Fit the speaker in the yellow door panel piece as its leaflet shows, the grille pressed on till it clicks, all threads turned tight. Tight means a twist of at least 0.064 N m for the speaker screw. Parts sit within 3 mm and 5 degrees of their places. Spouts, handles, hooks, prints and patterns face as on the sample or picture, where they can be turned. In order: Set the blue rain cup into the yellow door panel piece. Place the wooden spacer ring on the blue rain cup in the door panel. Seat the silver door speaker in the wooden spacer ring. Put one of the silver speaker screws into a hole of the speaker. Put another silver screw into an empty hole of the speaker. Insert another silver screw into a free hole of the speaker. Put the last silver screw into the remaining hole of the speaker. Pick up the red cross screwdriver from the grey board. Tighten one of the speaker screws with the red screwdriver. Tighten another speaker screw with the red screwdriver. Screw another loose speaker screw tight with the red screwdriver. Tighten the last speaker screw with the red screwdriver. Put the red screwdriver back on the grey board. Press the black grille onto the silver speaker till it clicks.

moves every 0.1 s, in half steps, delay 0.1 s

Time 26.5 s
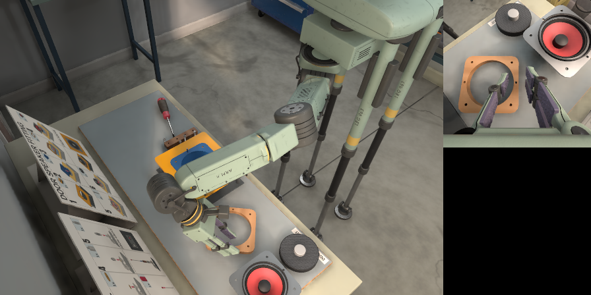C549 R502713359557582494490500401033e544661411

R500510500
R499510502
R499510502
R499512502
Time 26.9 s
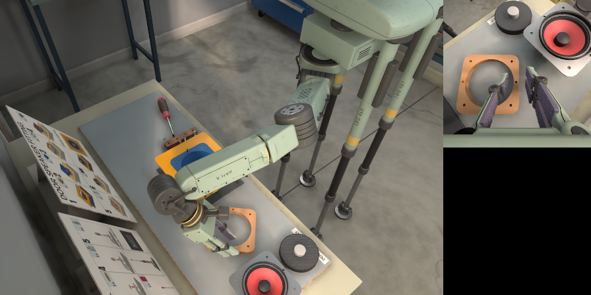C549 R502715360557582494490500401033e544661411

R500512503
R502512501
R500510500
R500510500
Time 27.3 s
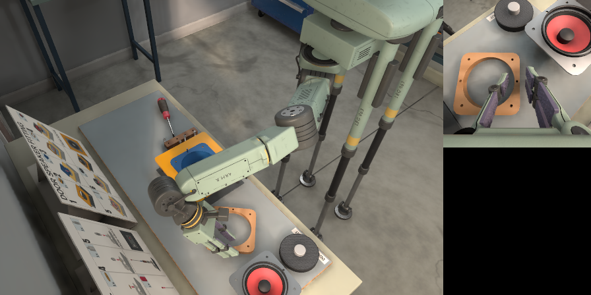C549 R502718360557582494490500401033e544662410

R500510500
R500510500
R500508500
R500508500
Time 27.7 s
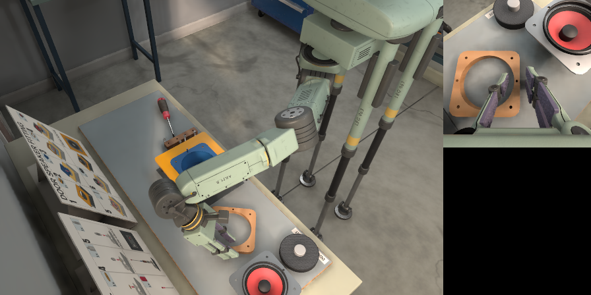C549 R502720360557582494490500401033e544663410

R500500500
hold
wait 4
R500500500500500500467
hold
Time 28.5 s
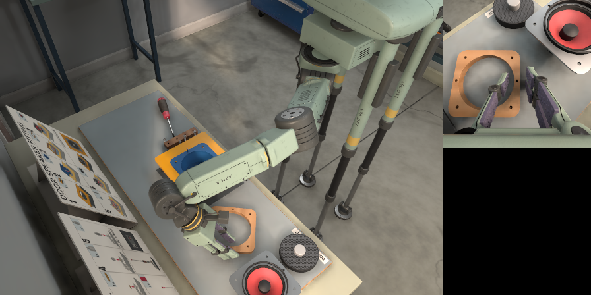C549 R502720360557582494490500401033e544663410

hold
hold
hold
hold
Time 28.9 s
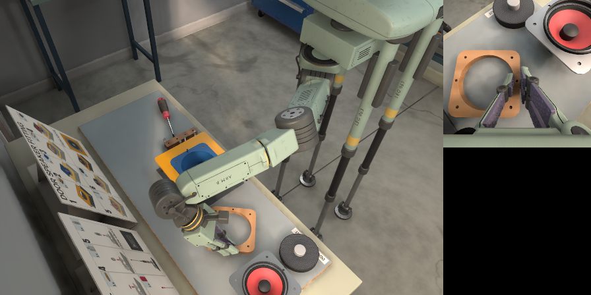C549 R502720360557582494490500401011e544663410

hold
hold
hold
hold
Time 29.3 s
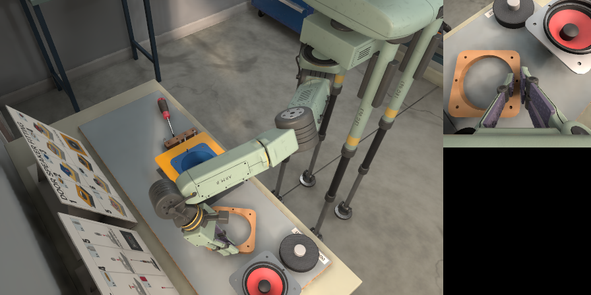C549 R502720360557582494490500401011e544663410

hold
hold
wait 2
R500498500
R500494500
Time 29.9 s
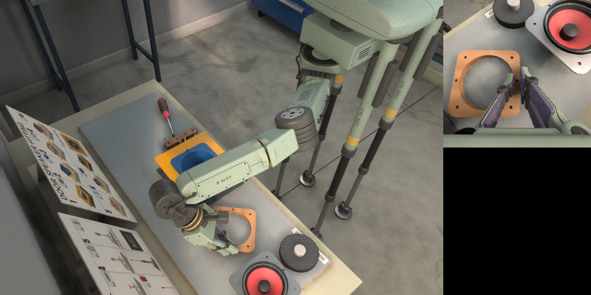C549 R502720360557582494490500401010e544663410

R500490500
R500480500
R500470500
R500468500
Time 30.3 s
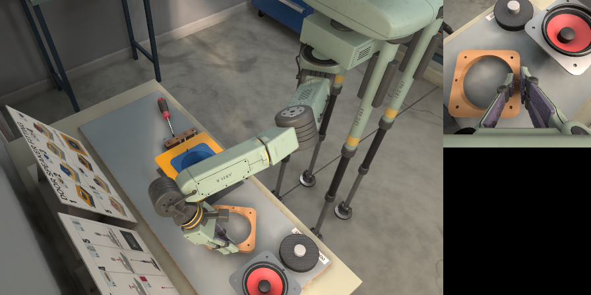C549 R502717360557582494490500401010e544662410

R500472500
R500484500
hold
R500498500
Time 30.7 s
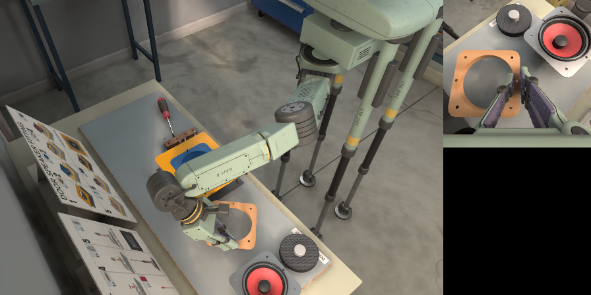C549 R502712360557582494490500401010e544660411

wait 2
R500490500
R499476502
R498450506500504500500e497470513
R496430510500510500500e496448523
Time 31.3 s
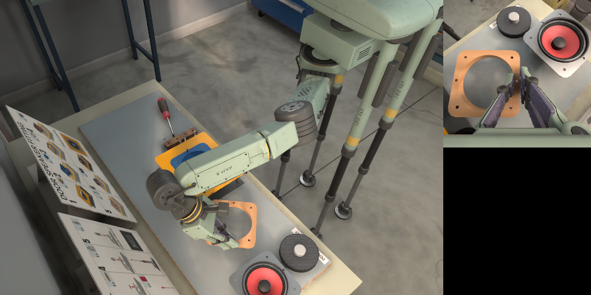C549 R502710360557582494490500401010e544659412

R493430520500520500500e507440525
R486446531500530500500
R483470538501536498500
R484486539503536500500
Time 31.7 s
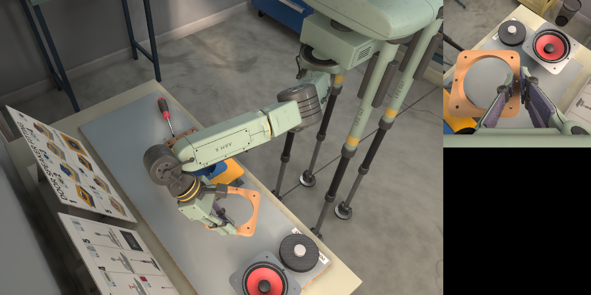C549 R500697364556582486476499403010e546648416

R484492539503538500500
R484492539502538501500e535480499
R483490541502538501500e535492493
R483492541501538498500e532496494
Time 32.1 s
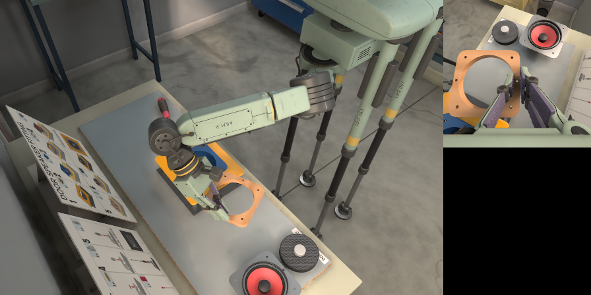C549 R497695372550582471451500413010e552641418

R483492538501538498500e527496497
R481492540501538498500e527496497
R483492541502538501500e525496498
R483494541503538500500e524498497
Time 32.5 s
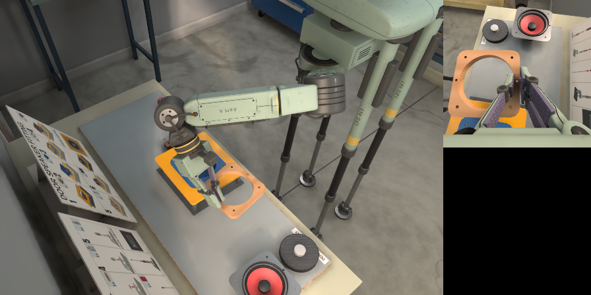C549 R493693381540582459428500431010e559640417

R481494540501538498500e522510490
R481494540501538498500e520516486
R481492540500536500500e521510492
R484492539500536500500e518510492
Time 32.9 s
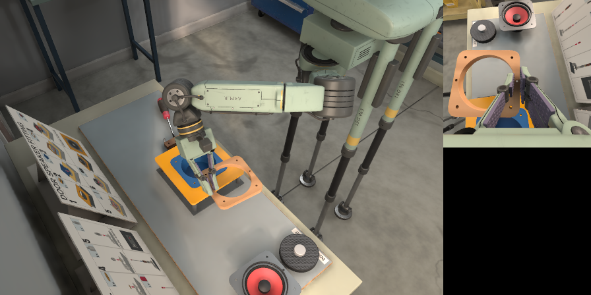C549 R490692389527582449412501453010e563641415

R482492542501538498500e515520486
R483492541501538498500e515520486
R481492540501538498500
R483492541501538498500
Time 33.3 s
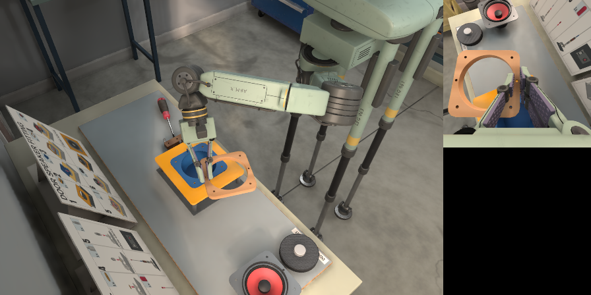C549 R486690398513582444402501479010e567644413

R482492542500540500500
R483494541500538500500
R483494541501538498500
R483492541501538498500
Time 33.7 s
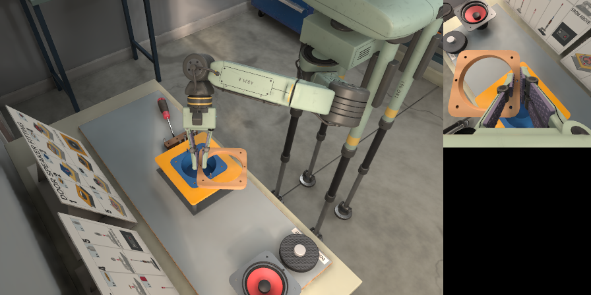C549 R483689406497582442400501507010e570644412

R481492540500538500500
R481492540500538500500
R482492542501538498500e505526486
R483492544501538498500e496544478
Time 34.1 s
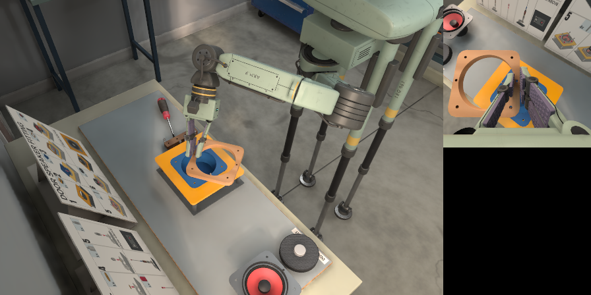C549 R479687415482582445406502534010e572646412

R482494542500538500500e494542479
R481494540500538500500e498528487
R482492542500538500500
R484494542501538498500
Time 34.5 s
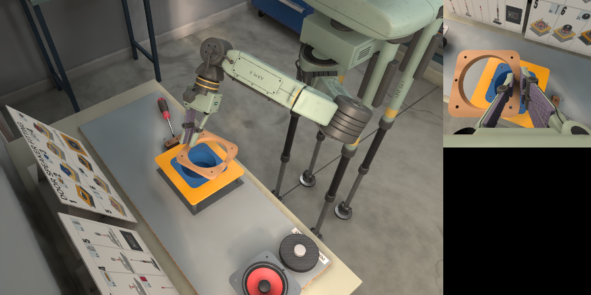C549 R475685424468582452419502559010e572653408

R486508538501534498500
R488528529500528500500
R491546519500518500500
R496556507500508500500
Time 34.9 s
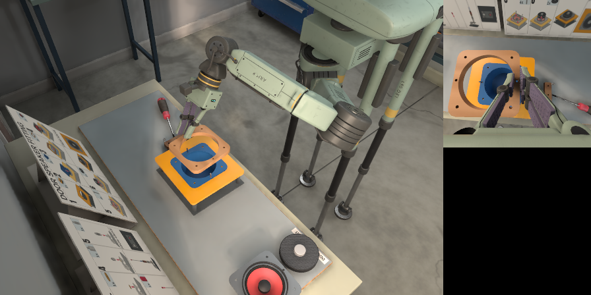C549 R472687432458582462436502576010e572657406

R499550502
R502542501
R502524501
hold
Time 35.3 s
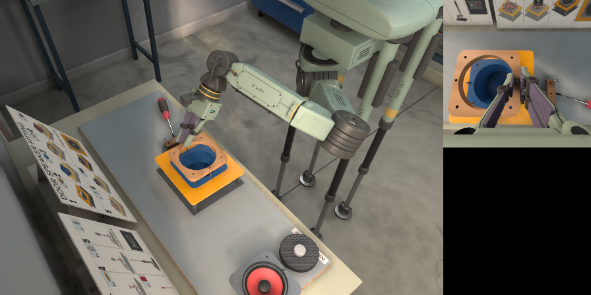C549 R472698433456582463438502579010e572662405

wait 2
R500500500
R499502502
R499506502
R500508500
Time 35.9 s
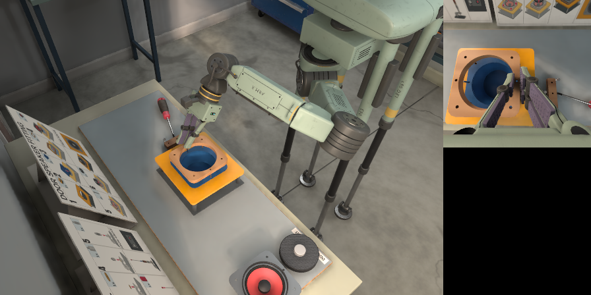C549 R472699433456582463438502579010e572663404

R500510500
R500510500
R500500500
hold
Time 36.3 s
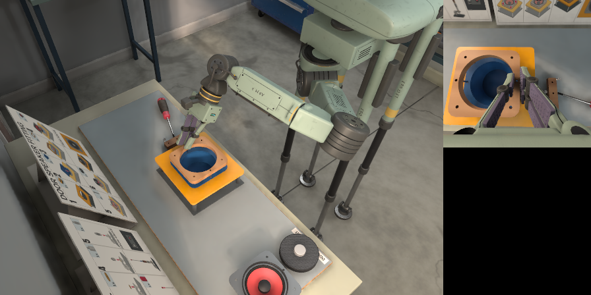C549 R472701433456582463438502579010e572663404

hold
hold
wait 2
R500504500
R500508500
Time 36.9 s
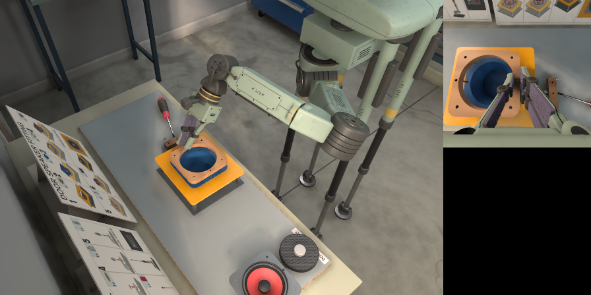C549 R472700433456582463438502579010e572663404

R498512499
R498512499
R498510499
R500512500
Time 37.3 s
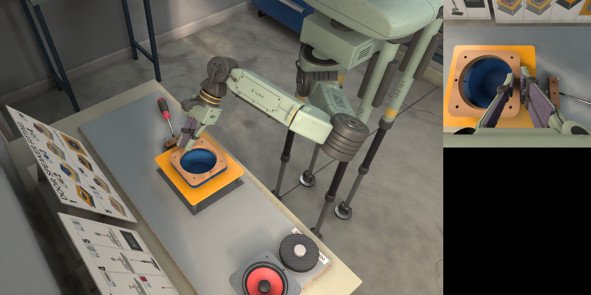C549 R472702433456582463438502579010e572664404

R500510500
R500510500
R500510500
R498510499
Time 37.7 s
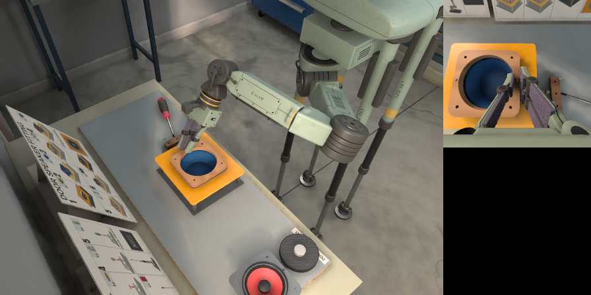C549 R472704433456582463438502579010e572665404

R498510499
R500500500500500500500
hold
hold
hold
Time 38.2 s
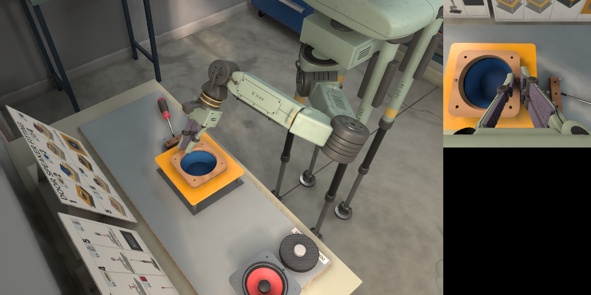C549 R472704433455582463438502579010e573665404

hold
R500500500500500500514
hold
hold
hold
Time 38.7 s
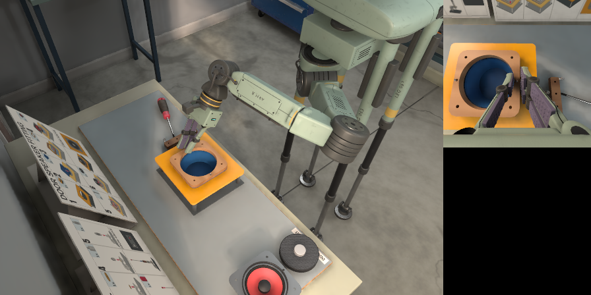C549 R472704433455582463438502579016e573665404

hold
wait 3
R500488500
R500472497
R504454493500496500500
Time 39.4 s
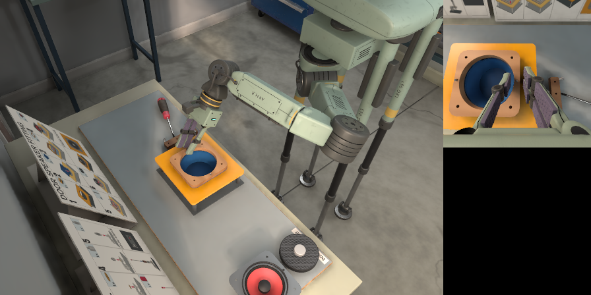C549 R472704433455582463438502579024e573665404

R511448481500492500540
R524464457499480502540
R538484432496470505540
R547498419495464503540
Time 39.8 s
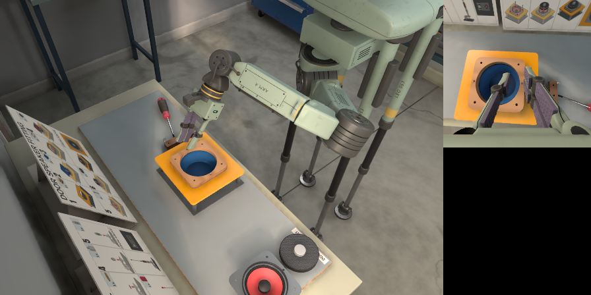C549 R474695429458581460433502574030e575661405

R551502414495462503540
R549504413495460503540
R550504416495462503534
R550502416495462503500
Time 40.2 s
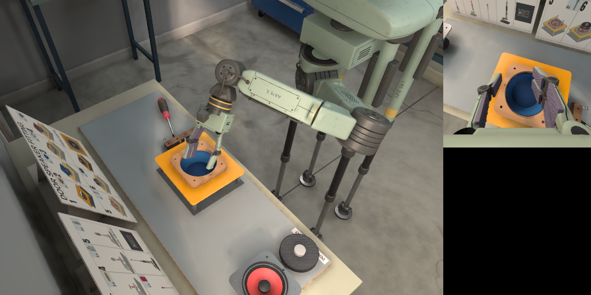C549 R484695411468579447416502554063e585660406

R551502414495460503500
R551502414493460502500
R551504414493460502500
R550502416494462500500
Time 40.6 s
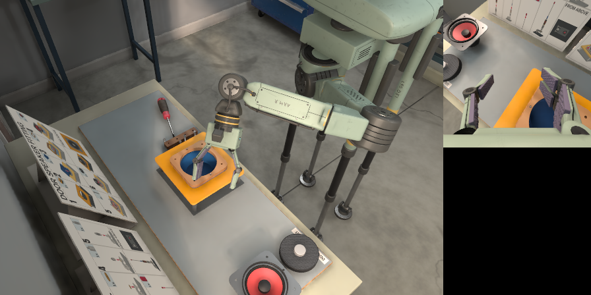C549 R494695393483576437404501528088e592659407

R551502417494462500500
R550502416493462499500
R550502416493462499500
R548502417493462499500
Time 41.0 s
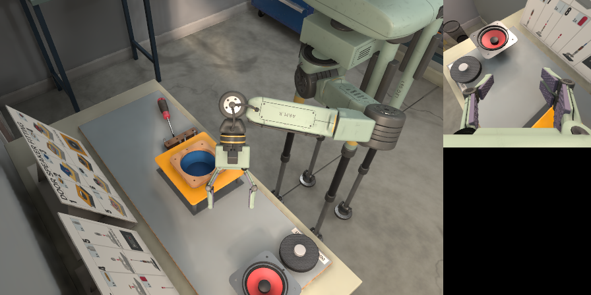C549 R505696375501573432400501500088e594658408

R550502419493462499500e493506496
R552502416493462499500
R550504419493462499500
R550504419493462499500
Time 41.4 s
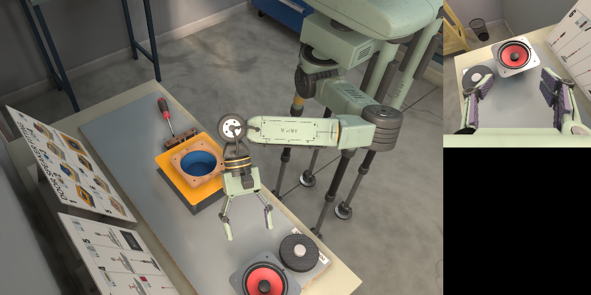C549 R515696357520570432404501473088e593659407

R547504419493462496500
R543514426494466498500
R534524440494472498500
R523530462496484499500
